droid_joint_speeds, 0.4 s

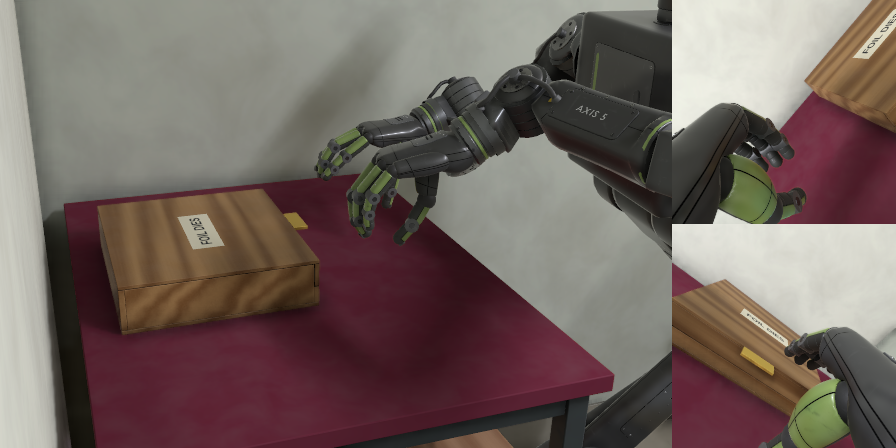R joints 30 37 -42 141 2 -85 51, 452 -120 105, 49 7 -87, 86 12 50, 96, tips 15 -13 123, 21 106 124, 4 106 125, -13 107 121, -28 104 102. L joints 94 59 -88 130 44 -71 65, 492 186 162, 31 4 -95, -93 19 -30, 30, tips 15 -25 124, 21 -69 126, 4 -69 126, -13 -70 121, -28 -71 109. Torso joints 331. Base. Camera 739 1093 546, -19 -91 -37, -98 20 1

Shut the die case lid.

done
